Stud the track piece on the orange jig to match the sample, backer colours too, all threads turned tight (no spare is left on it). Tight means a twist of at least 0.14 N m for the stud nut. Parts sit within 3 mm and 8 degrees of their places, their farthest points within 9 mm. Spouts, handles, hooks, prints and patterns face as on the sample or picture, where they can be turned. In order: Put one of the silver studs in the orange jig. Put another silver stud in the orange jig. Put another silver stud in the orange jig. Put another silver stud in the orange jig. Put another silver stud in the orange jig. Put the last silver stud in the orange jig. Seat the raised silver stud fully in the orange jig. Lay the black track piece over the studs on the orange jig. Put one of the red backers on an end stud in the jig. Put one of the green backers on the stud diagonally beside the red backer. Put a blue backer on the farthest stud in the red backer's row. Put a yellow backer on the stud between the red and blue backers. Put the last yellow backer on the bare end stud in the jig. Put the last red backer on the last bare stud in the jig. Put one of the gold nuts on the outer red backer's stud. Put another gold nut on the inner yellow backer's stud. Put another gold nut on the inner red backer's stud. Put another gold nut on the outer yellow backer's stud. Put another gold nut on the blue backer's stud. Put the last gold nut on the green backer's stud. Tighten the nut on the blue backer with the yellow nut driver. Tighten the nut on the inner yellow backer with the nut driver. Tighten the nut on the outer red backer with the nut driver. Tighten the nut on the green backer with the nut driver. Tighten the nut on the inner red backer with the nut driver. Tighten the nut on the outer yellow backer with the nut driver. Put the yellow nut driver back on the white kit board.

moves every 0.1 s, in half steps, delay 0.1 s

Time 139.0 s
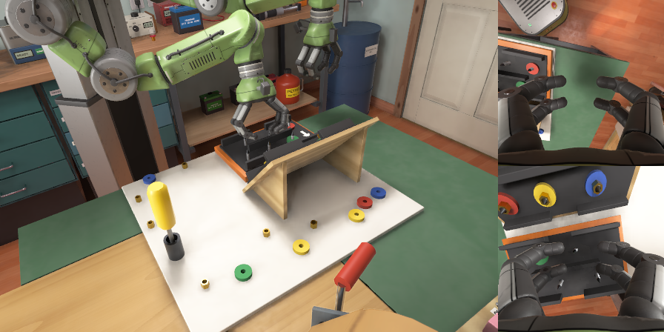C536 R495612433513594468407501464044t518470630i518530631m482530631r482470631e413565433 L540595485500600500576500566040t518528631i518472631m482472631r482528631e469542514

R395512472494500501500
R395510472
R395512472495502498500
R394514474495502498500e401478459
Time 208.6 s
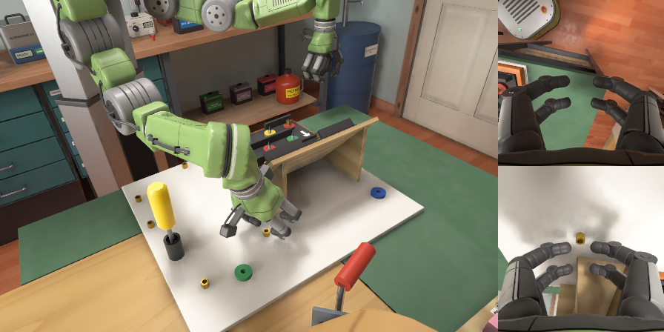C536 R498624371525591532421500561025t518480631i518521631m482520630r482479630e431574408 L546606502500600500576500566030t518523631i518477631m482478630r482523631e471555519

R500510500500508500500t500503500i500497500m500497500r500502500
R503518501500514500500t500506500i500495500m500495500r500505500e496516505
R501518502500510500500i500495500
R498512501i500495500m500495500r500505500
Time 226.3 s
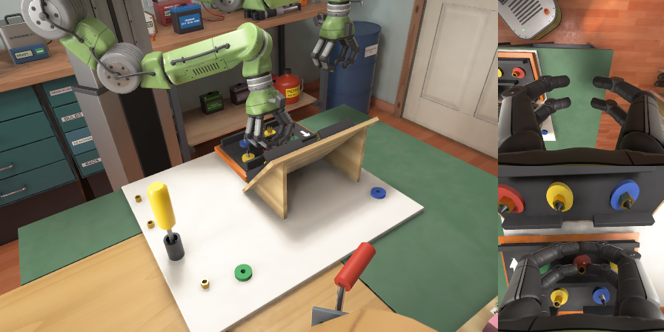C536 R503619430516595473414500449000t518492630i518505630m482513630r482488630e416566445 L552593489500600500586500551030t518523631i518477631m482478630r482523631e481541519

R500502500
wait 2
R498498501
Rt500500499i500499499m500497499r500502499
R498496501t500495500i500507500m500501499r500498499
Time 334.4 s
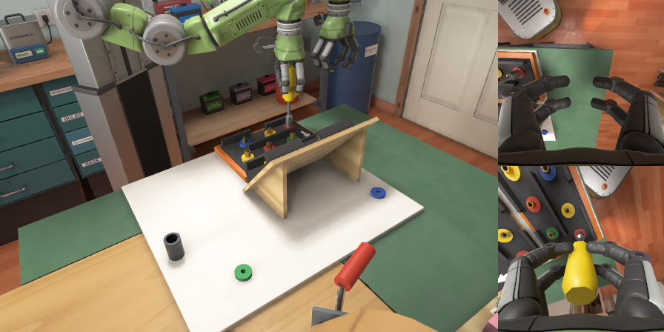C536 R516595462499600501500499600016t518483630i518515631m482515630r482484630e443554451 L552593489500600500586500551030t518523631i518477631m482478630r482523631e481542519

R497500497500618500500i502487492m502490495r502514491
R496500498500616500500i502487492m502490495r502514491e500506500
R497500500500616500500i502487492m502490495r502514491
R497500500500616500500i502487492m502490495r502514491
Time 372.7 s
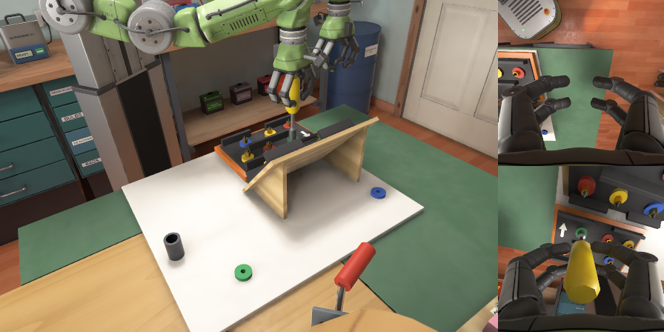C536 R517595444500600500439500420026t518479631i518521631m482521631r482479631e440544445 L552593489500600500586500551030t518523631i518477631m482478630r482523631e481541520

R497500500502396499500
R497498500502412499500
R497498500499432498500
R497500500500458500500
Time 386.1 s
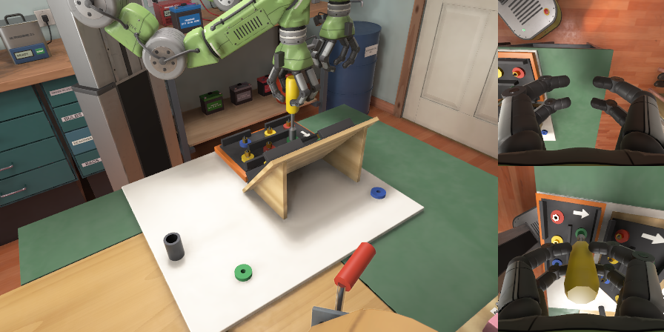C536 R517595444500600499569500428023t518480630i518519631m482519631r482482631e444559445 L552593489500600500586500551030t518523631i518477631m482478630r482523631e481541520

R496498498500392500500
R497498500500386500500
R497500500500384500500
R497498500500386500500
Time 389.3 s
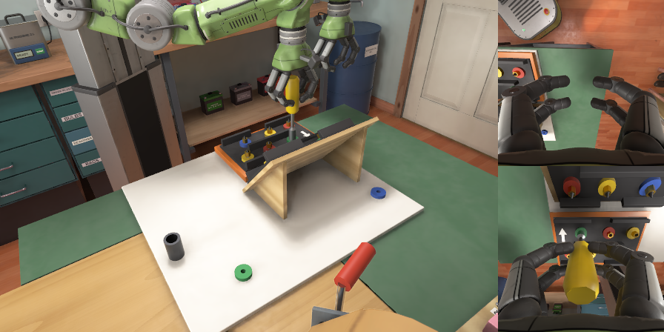C536 R516595444500600500415499448017t518484631i518517631m482516631r482483631e440542445 L552593489500600500586500551030t518523631i518477631m482478630r482523631e481541519

R498498501500510497500t500500499i500496498m500496498r500504498
R498498501502522499500t500507495i500488492m500487492r500512492
R497498500500526500500t500512492i500481487m500481487r500520486
R499498498500526500500t500509495i500484491m500484491r500517490
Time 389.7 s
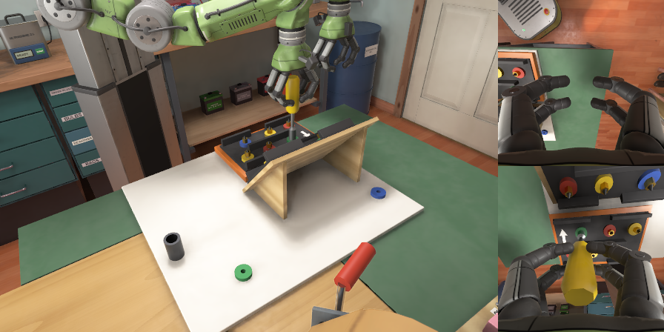C536 R516595444500600500410500456015t518484630i518515631m482515630r482484631e440543445 L552593489500600500586500551030t518523631i518477631m482478630r482523631e481541519

R497498500500526500500
R497498500500526500500
R497498500500526500500i500485491m500485491
R497498500500530500500r500516490
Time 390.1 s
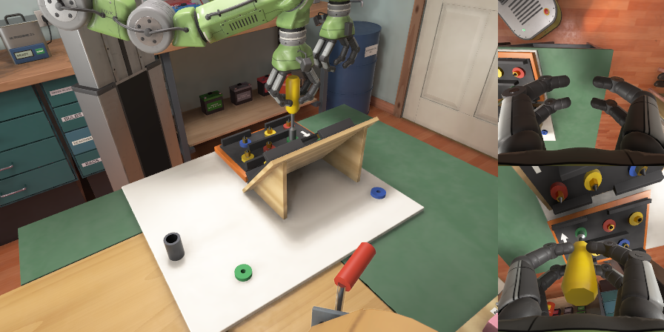C536 R517595444500600500403500474015t518484630i518515631m482515630r482484631e440544445 L552593489500600500586500551030t518523631i518477631m482478630r482523631e481541519

R497498500499560498500
R498498501499594498500
R498498501500610500500
R497498500500614500500t500510493i500482488m500482489r500519488
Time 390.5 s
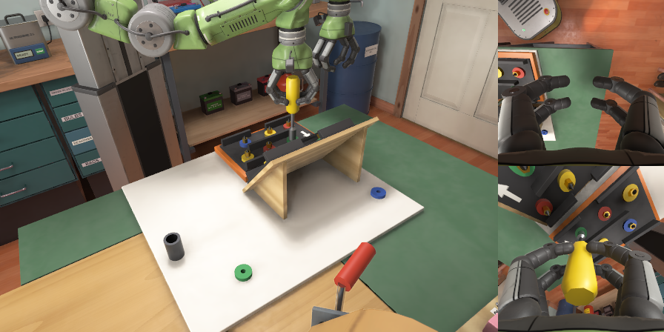C536 R517595444500600499403501524015t518484630i518515631m482515630r482484631e440546445 L552593489500600500586500551030t518523631i518477631m482478630r482523631e481541519

R497498500502616499500t500512493i500480487m500481488r500521487
R497498500502614499500t500512492i500480486m500480487r500521486
R497498500500614500500
R498498501500610500500t500512493i500480487
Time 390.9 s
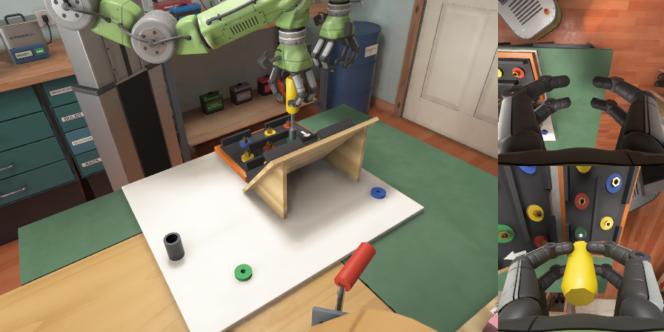C536 R516595444500600500452500588015t518484630i518515631m482515630r482484631e440549445 L552593489500600500586500551030t518523631i518477631m482478630r482523631e481541519

R498498501500592500500
R497496500500574500500
R497498500500564500500
R497498500500560500500
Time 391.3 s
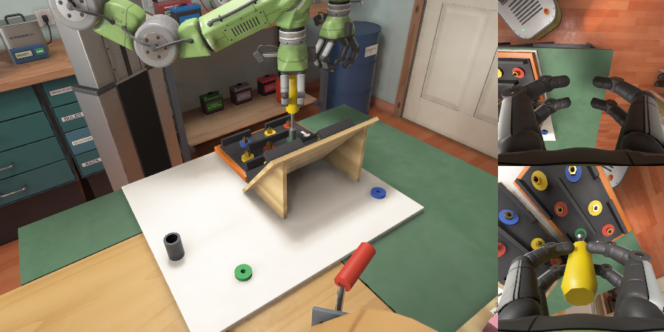C536 R516595444500600499514501599014t519484630i518515631m482515630r482484631e441552445 L552593489500600500586500551030t518523631i518477631m482478630r482523631e481541520

R497498500502560499500
R497498500502560499500t500511493i500481487m500481488r500520487
R497498500500560500500
R497496500500558500500
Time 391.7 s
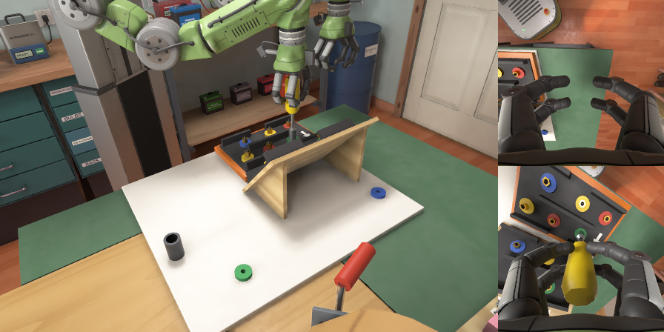C536 R517595444500600500554500584014t519485630i518515631m482515630r482484631e442553445 L552593489500600500586500551030t518523631i518477631m482478630r482523631e481541519

R497496500500546500500
R497498500500530500500
R497498500500522500500t499509494i500482488r500520488
R497498500500522500500
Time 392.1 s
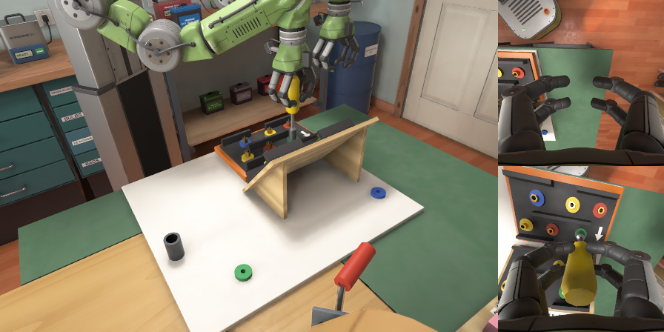C536 R517595444500600499576500565014t519485630i518515631m482515630r482484631e442554445 L552593489500600500586500551030t518523631i518477631m482478630r482523631e481541520

R497498500502522499500
R497498500502522499500
R497498500500496500500
hold
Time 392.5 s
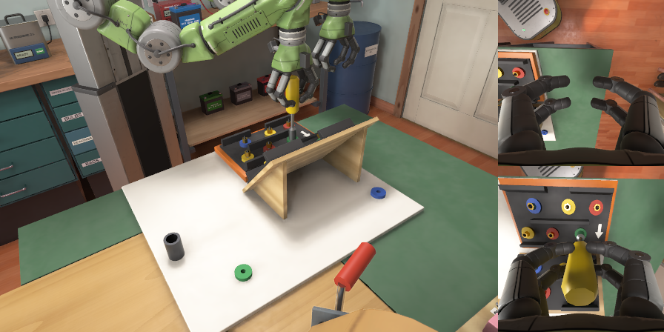C536 R517595444500600500584500554014t519485630i518515631m482515630r482484631e442555445 L552593489500600500586500551030t518523631i518477631m482478630r482523631e481541519

hold
R497498500500500500500
hold
R497498500500504500500t500507496i500486491m500486492r500515491
R497498500500516500500t500506496i500487492m500487493r500514492
R497498500500528500500
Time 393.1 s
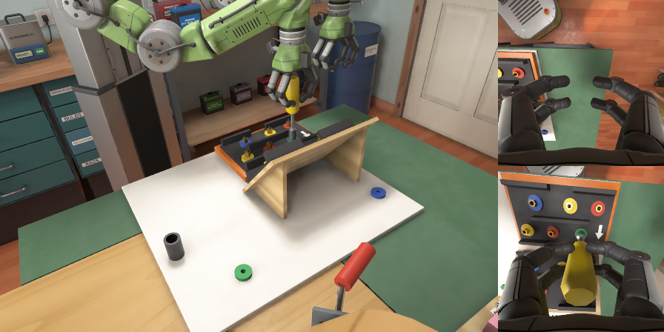C536 R517595444500600499581500559014t519485630i518515631m482515630r482484631e442555445 L552593489500600500586500551030t518523631i518477631m482478630r482523631e481541520

R497498500500536500500t499507496i500486491m500486492r500515491
R497498500500534500500t499508495i501484490m501484490r501517490
R497498500500488500500m501483489r501518489
Ri501484489
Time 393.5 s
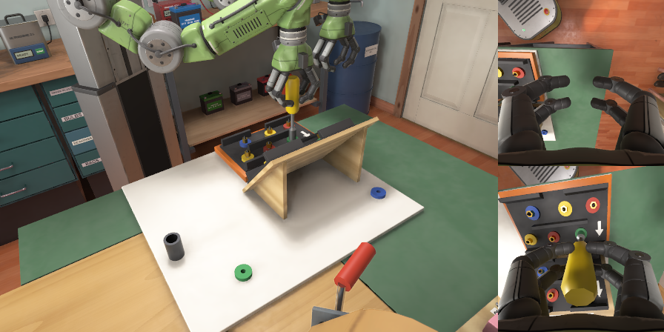C536 R517595444500600499592501540014t518484630i518514631m482515630r482484631e443555445 L552593489500600500586500551030t518523631i518477631m482478630r482523631e481541520

hold
hold
hold
R497498500502494499500t500506496i501488492m501487492r501514492
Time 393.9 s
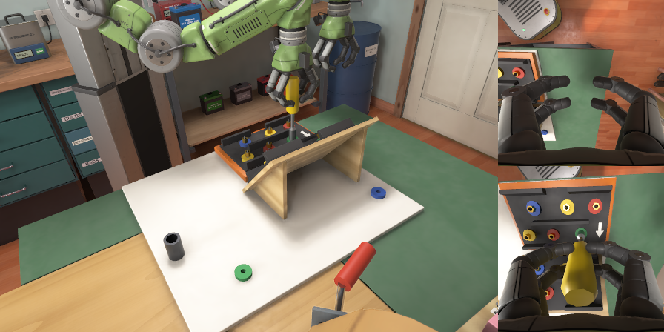C536 R517595444500600499587501550014t518484630i518514630m482515630r482484631e443555445 L552593489500600500586500551030t518523631i518477631m482478630r482523631e481541520

R496496498502488499500t500505497i501489494m501488494r501513493
R496492498502490499500i501490494m501489494r501512493
R497486500t500504498i501491495r501511494
R497480500i501491495m501490495r501511494
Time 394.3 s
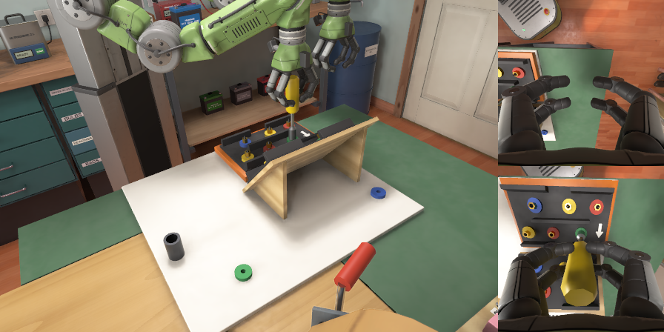C536 R516595444500600500584500555014t518484630i518514631m482515630r482484631e442555445 L552593489500600500586500551030t518523631i518477631m482478630r482523631e481541519

R497474500i501492495m501491495r501510494
R499472498500494500500i501491495m501490495r501511494
R497474500500484500500i501490494m501489494r501512493
R496482501500462500500t500505497i501489493m501488493r501514492
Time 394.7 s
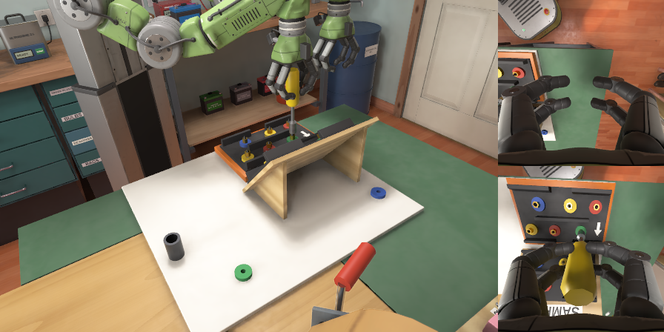C536 R517590444501600500582500558014t519484630i518514631m482515630r482483631e443553445 L552593489500600500586500551030t518523631i518477631m482478630r482523631e481541520

R493488501498440501500t500506497i501489493m501488493r501514492
R489492499497418500500i501489493m501488493
R482496500497400500500i501489493m501488493r501513492
R477496501494392499500
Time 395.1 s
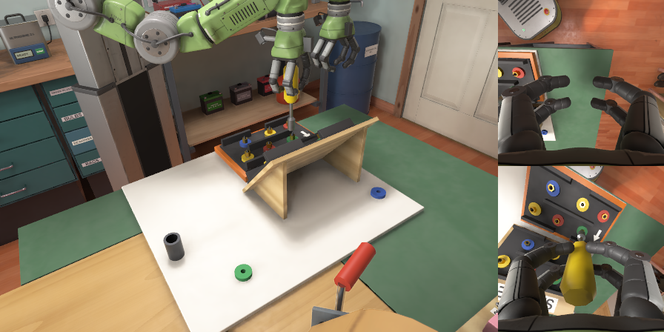C536 R515588443501600499546501589014t519484630i518514630m482515630r482484631e442550445 L552593489500600500586500551030t518523631i518477631m482478630r482523631e481541520

R474496500494390499500
R473498499493392501500
R470498499491392502500
R469498500491392502500
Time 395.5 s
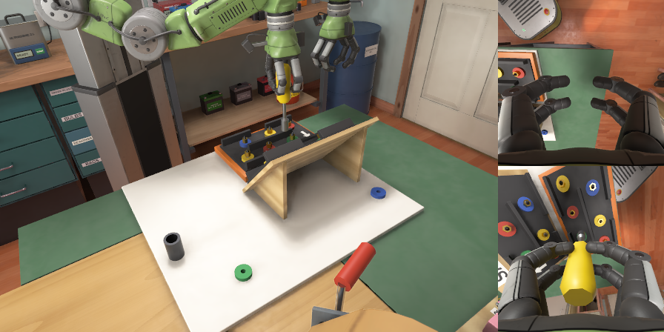C536 R510587443503600495469505595014t519484630i518514630m482515630r482484631e436548445 L552593489500600500586500551030t518523631i518477631m482478630r482523631e481541519

R467500498491390505500
R467500498489390506500
R466500500489392506500
R467500498489392506500
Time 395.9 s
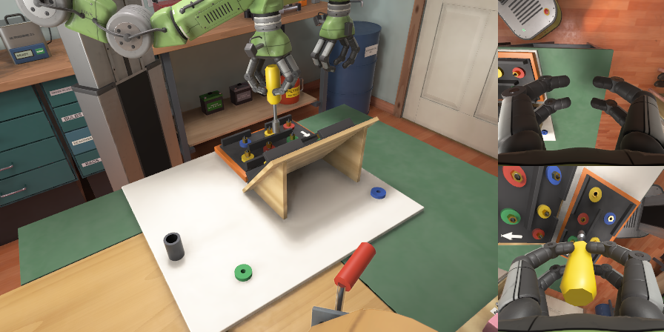C536 R504587443505600491410508543014t519484630i518514630m482515630r482484631e428546446 L552593489500600500586500551030t518523631i518477631m482478630r482523631e481541519

R469500497488392507500
R473500499488392510500
R476500499488392510500
R480500498489398512500
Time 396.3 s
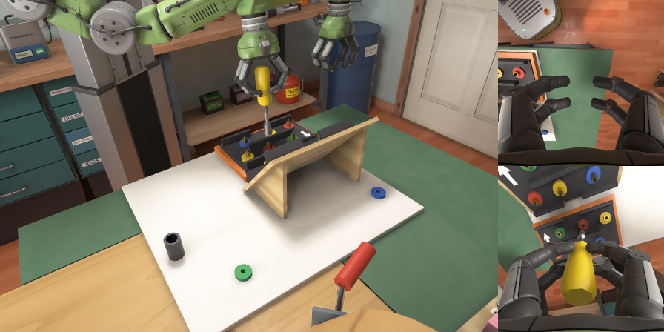C536 R498588443507599487406502467014t519484630i518514630m482515630r482484631e420544446 L552593489500600500586500551030t518523631i518477631m482478630r482523631e481541519

R483502498491408510500
R489502499492430509500e487502500
R492502499495452507500
R496500501497474503500
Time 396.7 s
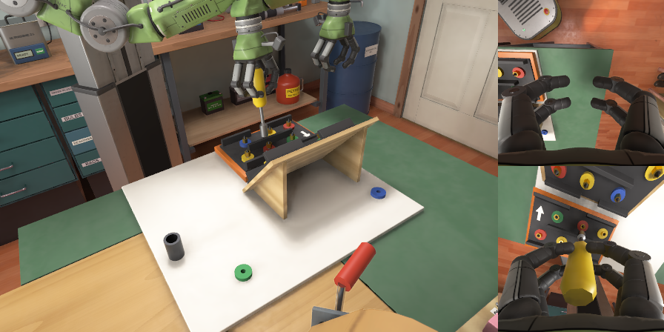C536 R496589442508599485441493420014t519484630i518514630m482515630r482484631e415542446 L552593489500600500586500551030t518523631i518477631m482478630r482523631e481542519

R497500500
R497500500500498500500
hold
hold
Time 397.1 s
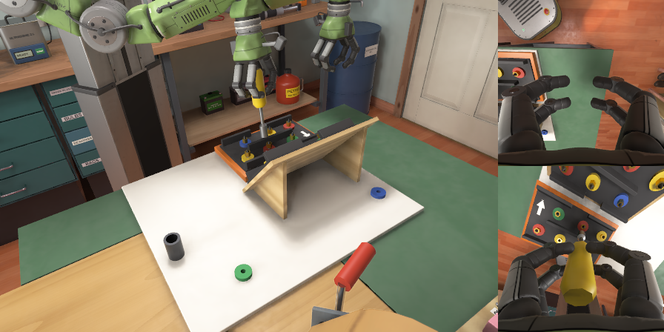C536 R496589442509599485448492415014t519484630i518514630m482515630r482484631e415542446 L552593489500600500586500551030t518523631i518477631m482478630r482523631e481542519

Ri501489494m501488494r501513493
hold
R502502493502494499500
R504506486502490499500
R506508485
R505508488i501489494m501488494r501513493
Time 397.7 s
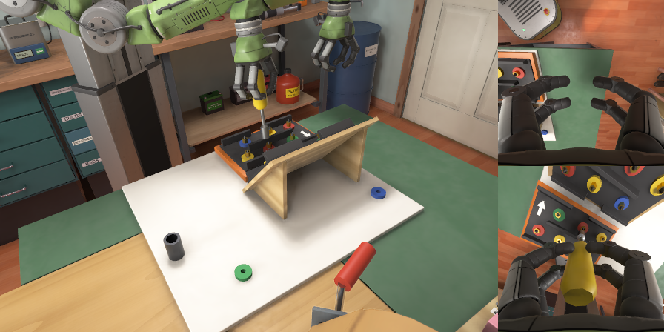C536 R496590441509599486451493413014t519484630i518514631m482515630r482484631e415542446 L552593489500600500586500551030t518523631i518477631m482478630r482523631e481542519

R504506492i501489494m501488494r501513493
R500506497i501489493m501488493r501513492
R497504500i501489493m501488493r501513492
R499502498i501489493m501488493r501513492
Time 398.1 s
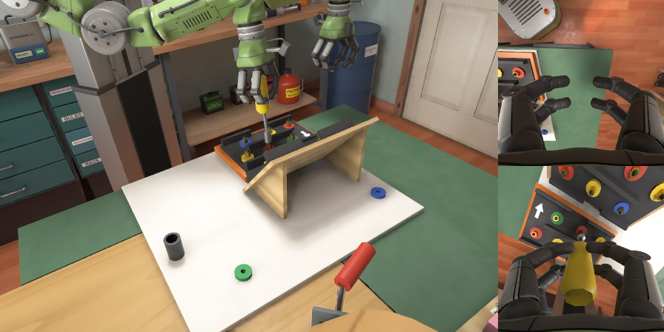C536 R498591439509599487451493413014t519484630i518514631m482515630r482484631e415543445 L552593489500600500586500551030t518523631i518477631m482478630r482523631e481542519

R499500496i501489494m501488494r501513493
R502500493502498499500i501489494m501488494r501513493
R504498492504498502500i501489493m501488493r501513492
R505498491508500504500i501489493m501488493r501513492
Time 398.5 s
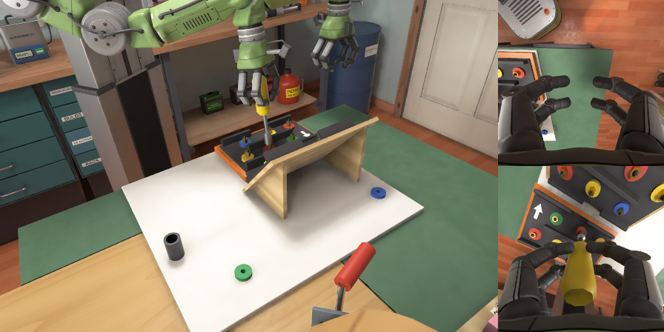C536 R498592438510599487452493413014t519484630i518514631m482515630r482484631e416544445 L552593489500600500586500551030t518523631i518477631m482478630r482523631e481542519

R507500486514500507500i501489493m501488493r501513492
R507502484519500510500i501489494m501488494r501513493
R506500485516500510500i501489494m501488494r501513493
R504500489511500507500i501489494m501488494r501513493
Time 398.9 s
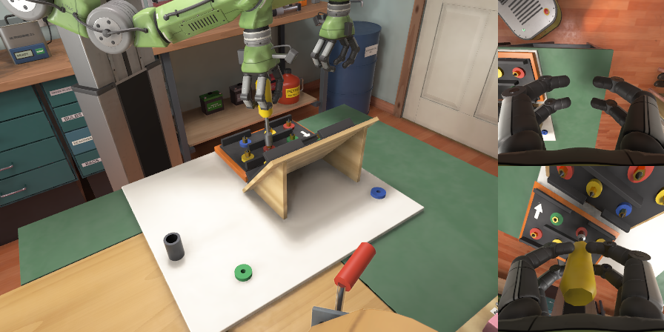C536 R499593436504600496452499412014t519484630i518514631m482515630r482483631e421542444 L552593489500600500586500551030t518523631i518477631m482478630r482523631e481542519

R501498494507500502500i501489493m501488493r501513492
Ri501489493m501488493r501513492
R497498503500500500500i501489493m501488493r501513492
R497498503i501489494m501488494r501513493
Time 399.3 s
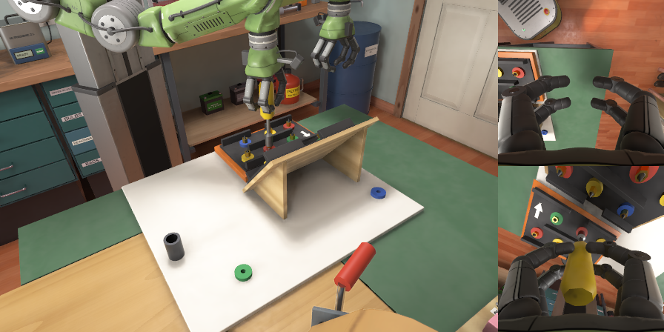C536 R500593434501600502452503412014t519484630i518514631m482515630r482483631e423541443 L552593489500600500586500551030t518523631i518477631m482478630r482523631e481542519

Ri501489494m501488494r501513493
Ri501489494m501488493r501513492
R499502498500506500500i502489494m501488493r501513492
R499504498500514500500i502489494m502488493r502513492
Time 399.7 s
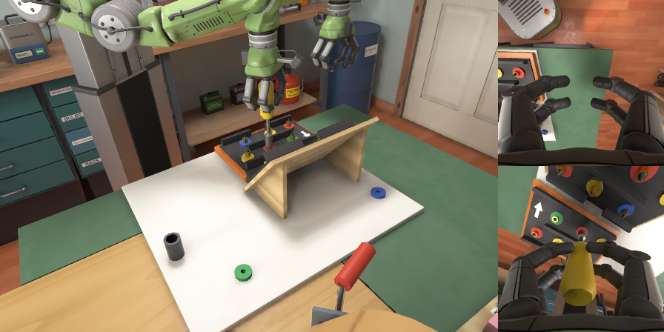C536 R500593434501600502452502412014t519484630i518514630m482515630r482483631e423541443 L552593489500600500586500551030t518523631i518477631m482478630r482523631e481542519

R498506501500530500500i502489493m502488493r502513492
R497508503500550500500i502489493m502488493r502513492
R497508503499574498500i502489494m502488494r502513493
R497508500500594500500i502489494m502489493r502513492
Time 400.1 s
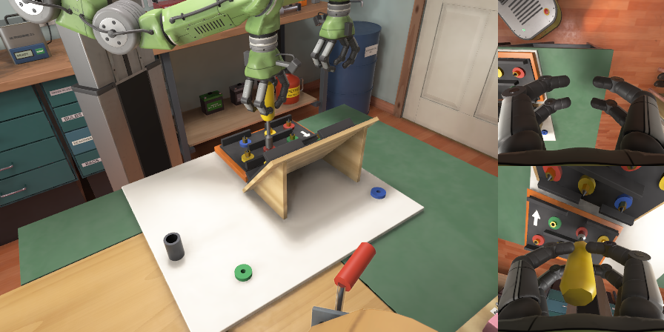C536 R500594434501600502434502425014t519484630i518514630m482515630r482483631e424543443 L552593489500600500586500551030t518523631i518477631m482478630r482523631e481542519

R497504500500606500500i502489494m502489493r502513492
R498500501500608500500i502489494m502489493r502513492
R498500501498608501500i502489494m502488494r502513493
R498500501500608500500i502489494m502488494r502513493
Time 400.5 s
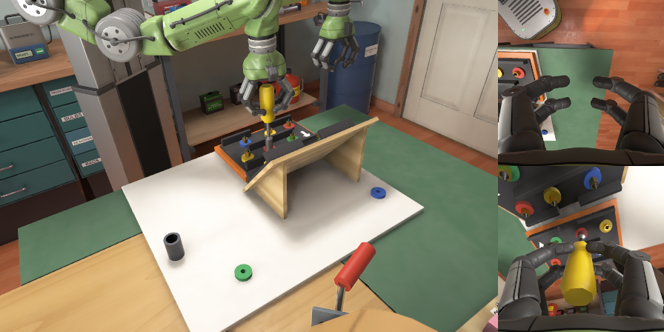C536 R500595434502600500401502487014t519484630i518514631m482515630r482484631e423547443 L552593489500600500586500551030t518523631i518477631m482478630r482523631e481542519

R498500501500608500500i502489494m502489494r502513493
R498500501500608500500i502489494m502489494r502513493
R498500501500606500500i502489494m502489494r502513493
R498500501500606500500i502489494m502489494r502513493
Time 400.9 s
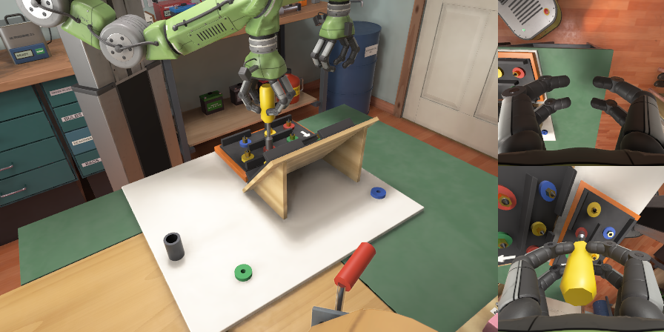C536 R500595434501600499421502561014t519484630i518514631m482515630r482484631e425551443 L552593489500600500586500551030t518523631i518477631m482478630r482523631e481542519

R498500501500608500500i502489494m502489494r502513493
R498500501501608502500i502489494m502489494r502513493
R500500500501608502500i502489494m502489494r502513493
R499500498500608500500i502489494m502489494r502513493
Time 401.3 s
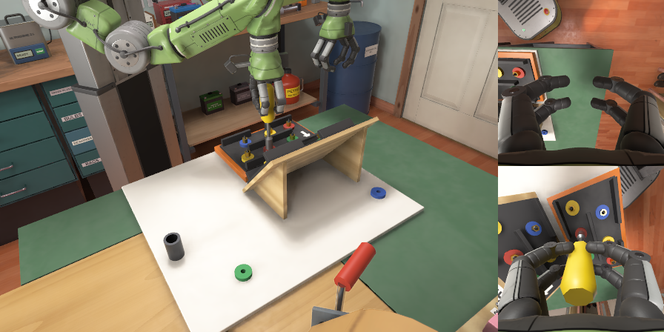C536 R500595435500600498486502599014t519484630i518514631m482515630r482484631e426554443 L552593489500600500586500551030t518523631i518477631m482478630r482523631e481542519

R499498498500608500500i502489494m502489494r502513493e507502499
R497498500500606500500i502489494m502489494r502513493
R497500500500606500500i502489494m502489494r502513493
R499500498500608500500i502489494m502489494r502513493
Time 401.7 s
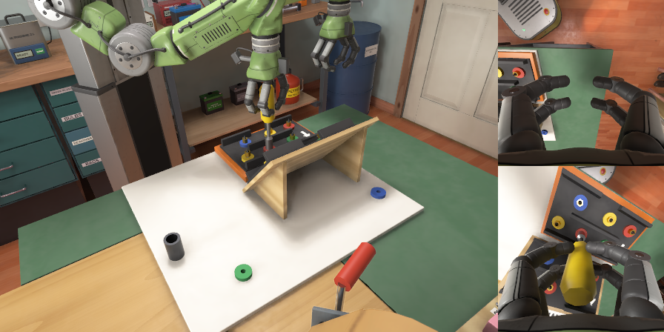C536 R501595434499600499560502580014t519484630i518514631m482515630r482484631e428555443 L552593489500600500586500551030t518523631i518477631m482478630r482523631e481541519

R499500498500608500500t499505496i502489494m502489494r502513493
R497500500500608500500i502489494m502489494r502513493
R497500500500608500500i502489494m502488494r502513493
R497500500500606500500i502490494m502489494r502513493
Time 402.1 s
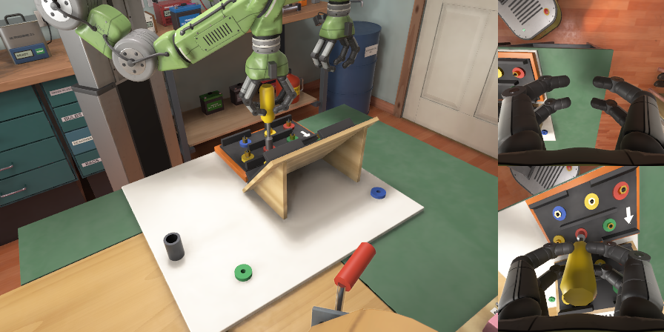C536 R501595434498600500599502514015t518483630i518514631m482515630r482484631e429558442 L552593489500600500586500551030t518523631i518477631m482478630r482523631e481541519

R497498500500598500500t500507496i502490494m502489494r502513493
R497498500500588500500i502490494m502489494r502513493
R497500500500568500500i502490494m502489494r502513493
R497500500500548500500i502490494m502489494r502513493
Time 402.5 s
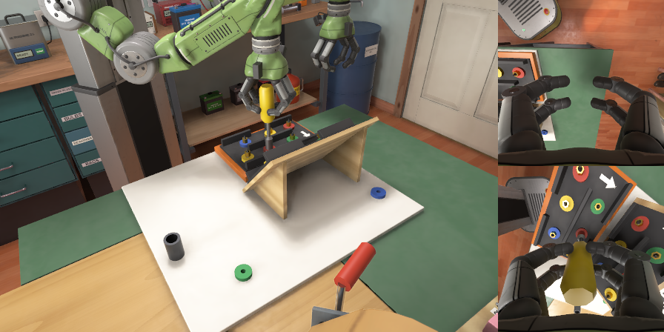C536 R501595434499600501584502446015t518483630i518514631m482515630r482484631e429560442 L552593489500600500586500551030t518523631i518477631m482478630r482523631e481541519

R497498500500526500500i502489494m502489494r502513493
Ri502489494m502489494r502513493
Ri502490494m502489494r502513493
Ri502490494m502489494r502513493
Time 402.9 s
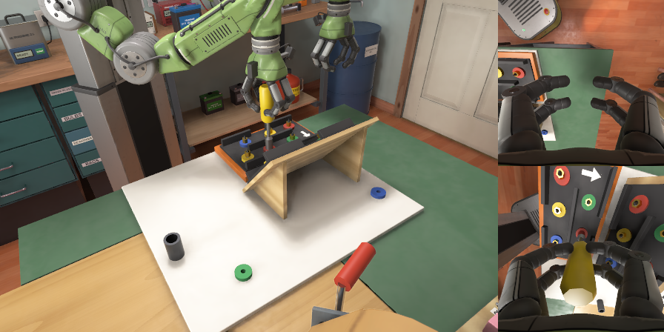C536 R500595434499600501569502428015t518483630i518514630m482515630r482484631e429560442 L552593489500600500586500551030t518523631i518477631m482478630r482523631e481541519

R497500500t500505498i501492496m501491496r501510495
R497498500t500502500i501497499m500497499r501504499
R497498500502498499500t500499500i500501500m500501500r500499500
R497498500502496499500t500498500
R498498501499492498500t500497500i500502500m500502500r500498500
R497498503499482498500t500497500i500503500m500503500r500497500
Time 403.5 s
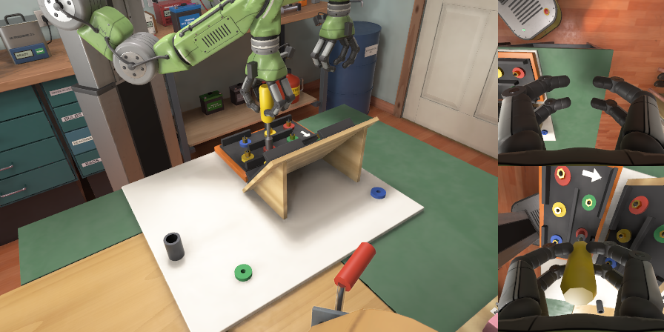C536 R500595434499600502571502429017t518482630i518515631m482515630r482483631e429560442 L552593489500600500586500551030t518523631i518477631m482478630r482523631e481541519

R497498503499470498500t500497500i500504500m500504500r500496500
R496498501499446498500
R496500501499424498500t500499500i500503500m500503500
R498500501500404497500
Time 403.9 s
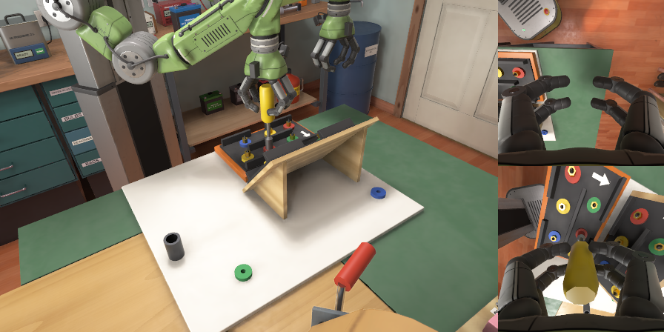C536 R500595434500600501585500448024t518479630i518519631m482519630r482479631e428559442 L552593489500600500586500551030t518523631i518477631m482478630r482523631e481541519

R498498501500392500500
R497498500500388500500i500501500
R497498500499388498500
R497500500500388497500
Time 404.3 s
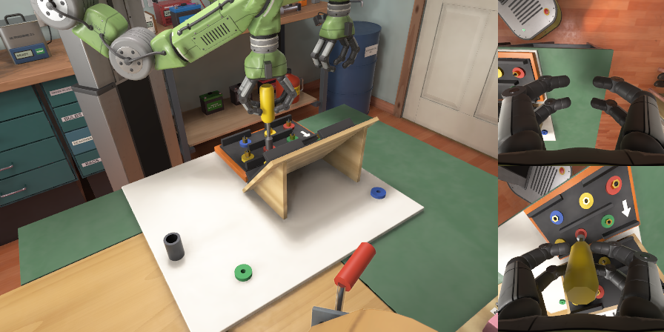C536 R500595434500600501598500520026t518478630i518521631m482521630r482479631e427557443 L552593489500600500586500551030t518523631i518477631m482478630r482523631e481541519

R497500500500386500500
R497498500500386500500
R498498501499386498500
R497498500499388498500
